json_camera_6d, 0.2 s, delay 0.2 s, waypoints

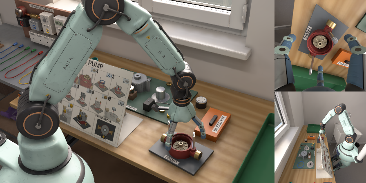R 158 153 1193, 7 80 59, 65 -49 59, 140, tips 0 -79 147, 67 39 147, -67 39 147. Base. Camera 936, -7 -80 -59
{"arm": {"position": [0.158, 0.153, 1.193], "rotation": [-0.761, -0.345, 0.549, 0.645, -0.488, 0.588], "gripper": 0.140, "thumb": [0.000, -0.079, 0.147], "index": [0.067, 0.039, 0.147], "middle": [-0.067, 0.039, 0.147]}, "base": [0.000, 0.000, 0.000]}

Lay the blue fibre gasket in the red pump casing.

{"arm": {"position": [0.156, 0.119, 1.180], "rotation": [-0.761, -0.344, 0.550, 0.645, -0.489, 0.587], "gripper": 0.120, "thumb": [0.000, -0.068, 0.146], "index": [0.058, 0.034, 0.147], "middle": [-0.057, 0.033, 0.146]}, "base": [0.000, 0.000, 0.001]}
